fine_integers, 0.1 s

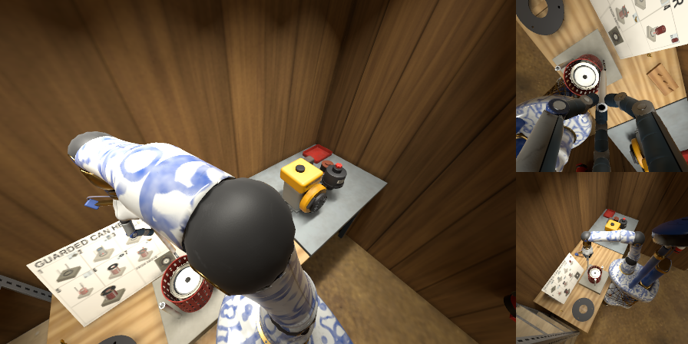R 378 238 411, 0 0 -100, 62 -79 0, 11, tips 0 -14 147, 10 7 147, -12 6 147. Base. Camera 13 111 842, 65 -36 -67, -49 -87 0
37783,23848,41075,-29688,-10252,-72,1058,0,-1381,14680,1045,662,14652,-1231,600,14697,0,0,0

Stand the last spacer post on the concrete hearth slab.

38154,24425,40259,-29674,-10253,-98,0,0,-958,14502,-312,268,13925,51,263,14057,-2,3,1
